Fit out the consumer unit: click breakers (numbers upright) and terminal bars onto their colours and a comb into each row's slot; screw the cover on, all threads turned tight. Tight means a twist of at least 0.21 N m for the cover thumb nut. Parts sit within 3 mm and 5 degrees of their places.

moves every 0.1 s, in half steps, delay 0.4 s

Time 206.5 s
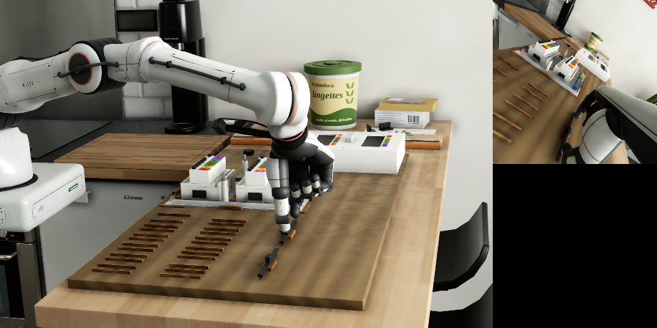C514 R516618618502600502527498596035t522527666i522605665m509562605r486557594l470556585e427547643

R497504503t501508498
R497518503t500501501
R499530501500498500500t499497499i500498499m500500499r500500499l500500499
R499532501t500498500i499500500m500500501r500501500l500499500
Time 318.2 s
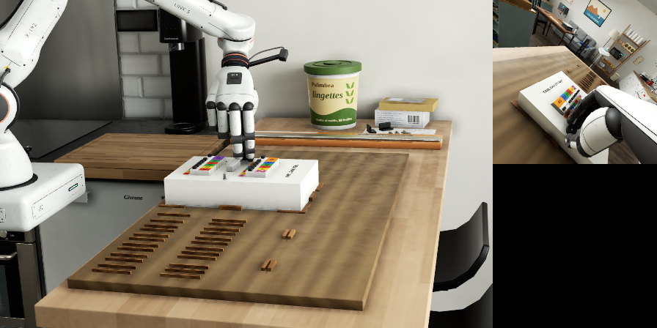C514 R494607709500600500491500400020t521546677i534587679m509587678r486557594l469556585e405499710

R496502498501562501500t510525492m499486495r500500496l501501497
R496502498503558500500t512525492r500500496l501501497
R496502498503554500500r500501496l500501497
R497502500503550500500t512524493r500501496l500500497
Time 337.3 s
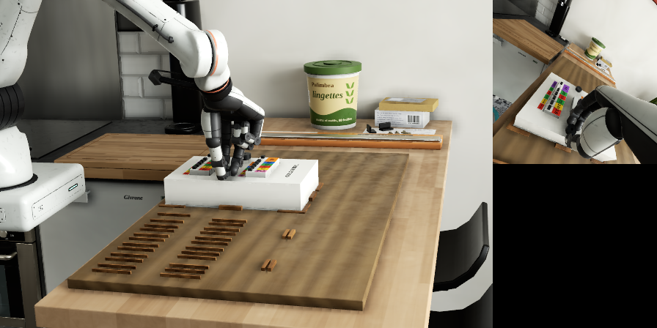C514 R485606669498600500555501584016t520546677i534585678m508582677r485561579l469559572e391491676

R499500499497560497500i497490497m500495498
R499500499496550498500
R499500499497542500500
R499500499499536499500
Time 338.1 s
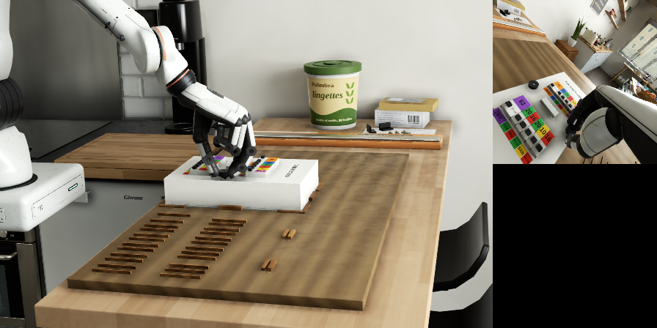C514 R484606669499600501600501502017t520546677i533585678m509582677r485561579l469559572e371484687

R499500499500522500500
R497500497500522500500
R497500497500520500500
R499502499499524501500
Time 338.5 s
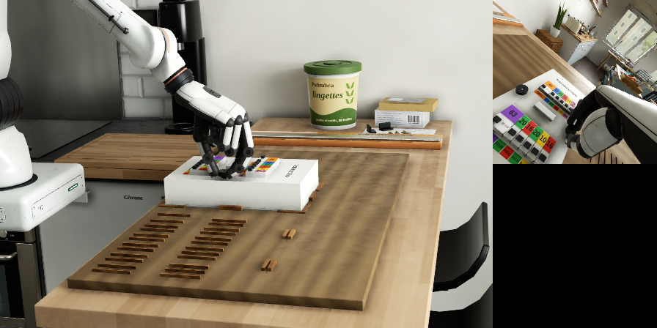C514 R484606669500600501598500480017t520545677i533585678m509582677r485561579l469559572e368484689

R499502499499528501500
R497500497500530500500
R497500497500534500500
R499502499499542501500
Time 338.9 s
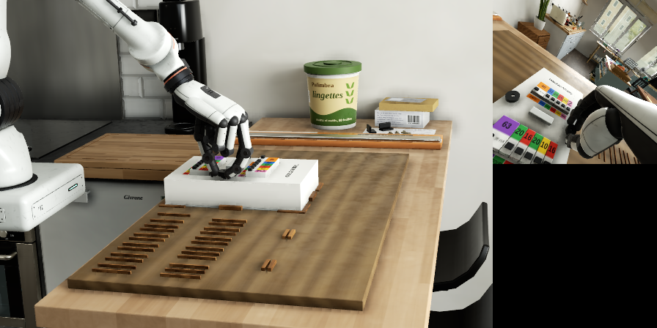C514 R484606668500600501594500467017t520546677i533585678m509582677r485561579l469559572e367484690

R499500499499550501500
R499500499499568501500
R499502499499582501500
R497500500499584501500
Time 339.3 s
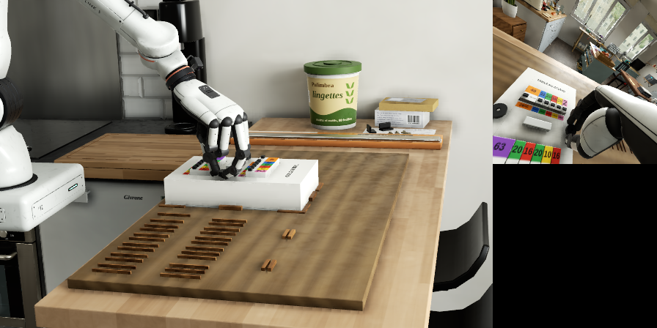C514 R483606668500600501583500444017t520546677i533585678m509582677r485561579l469559572e368484691

R497500500499582501500
R499502499500578503500
R499502499501576501500
R497502500501578501500
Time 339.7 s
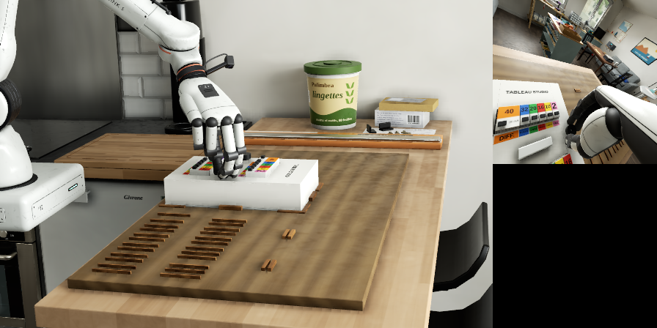C514 R483606669501600500542500409017t519545677i533584678m509582677r485561579l469559572e376485693

R497502500501580501500
R497502500501584501500
R497502500501592501500
R500502500503600503500
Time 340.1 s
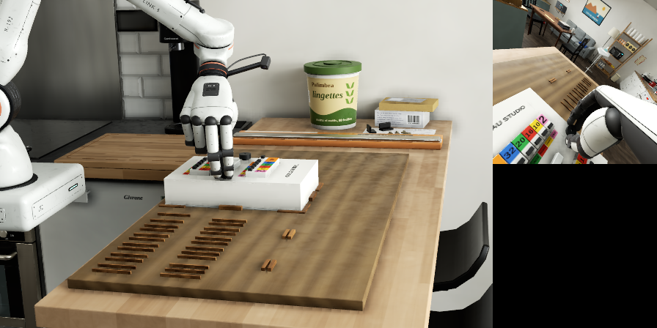C514 R483606669502600500484500401017t518545677i533584678m509582677r485561579l469559572e392490695

R500502500504606502500
R499502499503612500500
R499502499503614500500
R500502500503614497500
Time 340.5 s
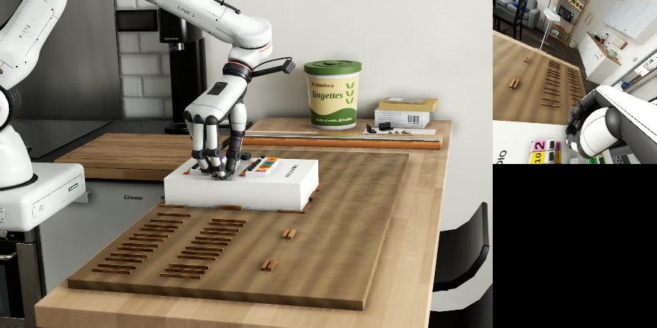C514 R483606669501600499426500433017t518545677i533584678m509582678r485561579l469559572e408499694

R499502499503610497500t505516496m500495499
R500500497506596497500
R500500497506576497500t504512497i499493498m500496499
R499500499503546497500t501504499i500497499m500499499
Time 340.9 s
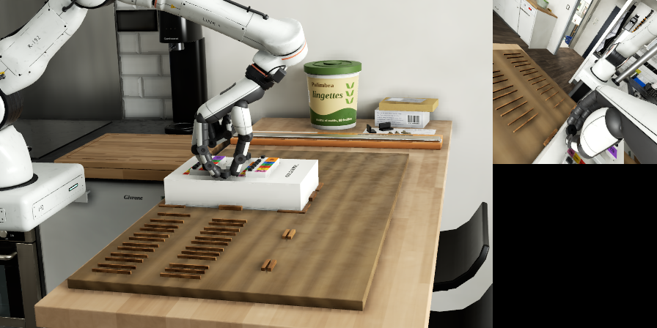C514 R484606670500600498403500523017t518545677i533584678m509583678r485561579l469559572e421510683

R499500499502520496500t499499500i500501500m500500499
Rt500499500m500501500
R499500499503502497500t500498500i499502500m500502500
Rt500497500i499502500m500503500
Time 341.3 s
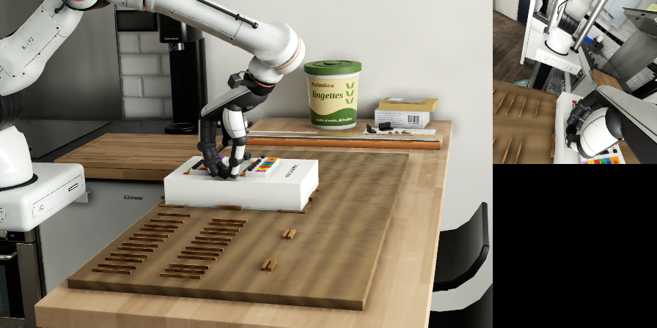C514 R484606670498600499428500570017t519545677i533584678m508583678r485561579l469559572e419510677

Rt501495500i500506500m500508500r500499502l500499502
Rt502494500i500509500m500512500
Rt503496500i501509500r500497509l500499506
R499498501i500504500m500504500r500498506l502496506
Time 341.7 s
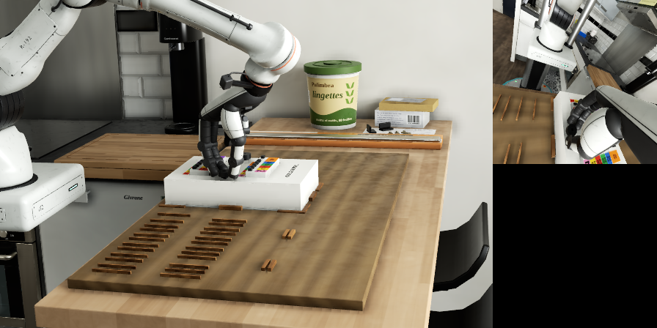C514 R484606669499600499433500574021t518543677i533587678m508585678r485561579l469559572e417509675

Rr501496506l502498508
R499498501t501500500i500499500r501498505l501499505
Ri500499500l500501504
Rr500500503l500500503
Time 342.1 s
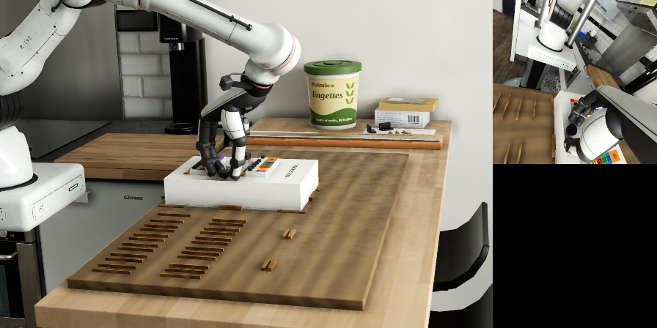C514 R484606669500600500433500574038t520537677i534597678m508597678r486558586l469557577e417509675

Rr499501502
R497498500500484500500r499501502
R499498499500456500500
R501498499500426500500r500501501
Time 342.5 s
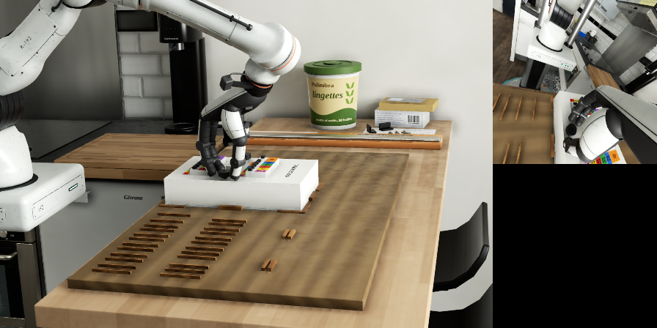C514 R484606670500600500432500574037t521537677i533595678m508596678r487556591l469556583e417509675

R500498500500404500500
R497498503499394501500
R497498503497390503500
R497498503497388503500
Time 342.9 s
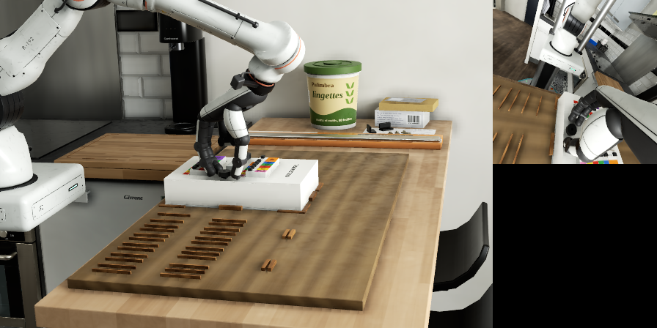C514 R485606669500600500417500556037t521537677i533595678m508596678r486557593l469556585e419510677

R497498503499388501500
R496496501497390500500
R496496501497390500500
R496496501497392500500
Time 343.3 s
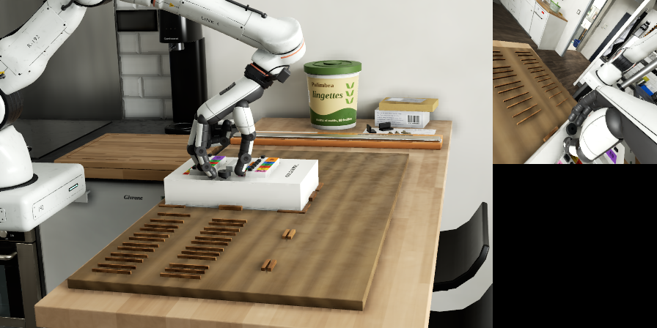C514 R484606670500600501405501470037t521537677i533595678m508596678r486557594l469556585e417507689

R497496500500398500500
R496496498500402500500
R494496497499406499500
R494496500499406499500
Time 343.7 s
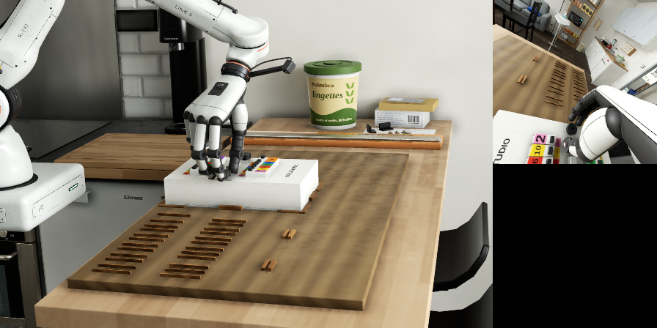C514 R484606670500600501449501414037t521537677i533595678m508596678r486557594l469556585e406498695

R494498500500408497500
R496498498501410499500
R494496497501418499500
R496496498502430496500
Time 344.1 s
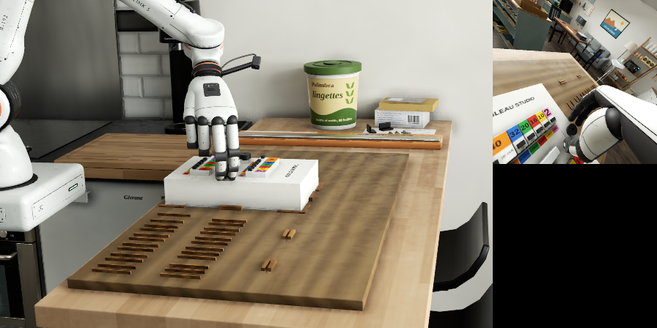C514 R483606669499600500521501402037t521537677i533595678m508596678r486557594l469556585e387488695

R496498498502442496500
R497498497501454499500
R500496497501464499500
R499496499500472497500
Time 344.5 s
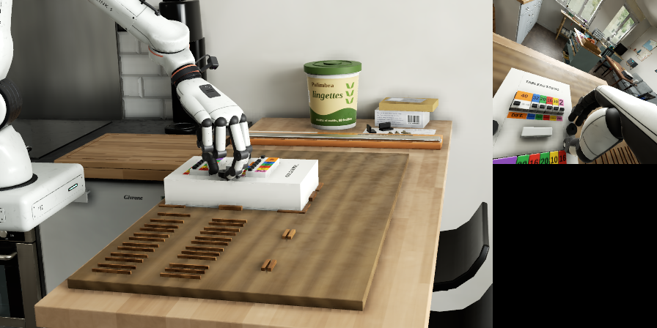C514 R483606669498600500576501435037t521537677i533595678m508596678r486557594l469556585e372484692

R497498497500476497500
R497498497501478499500
R500498497501478499500
R500498497500478500500
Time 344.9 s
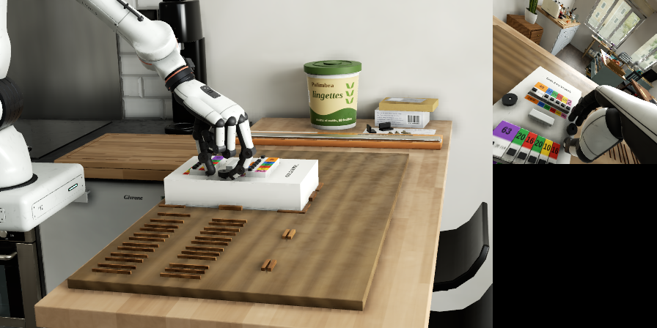C514 R483606669499600500594501466037t521537677i533595678m508596678r486557594l469556585e367483690

R499498499500480500500
R497498500501478499500
R497500500503476500500
R499500499501474501500
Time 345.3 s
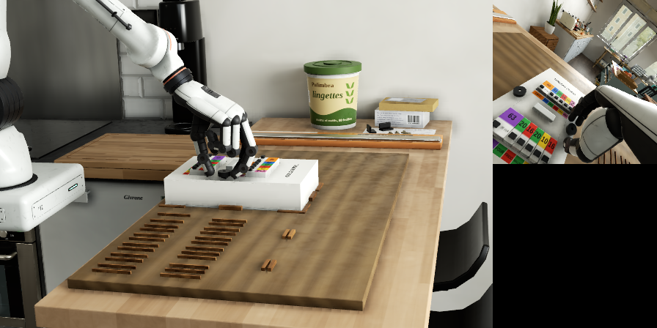C514 R483606669500600500598500482037t521537677i533595678m508596678r486557594l469556585e367484689

R501498499500468500500
R499498499500460500500
R499498499501456499500
R500498497501446499500
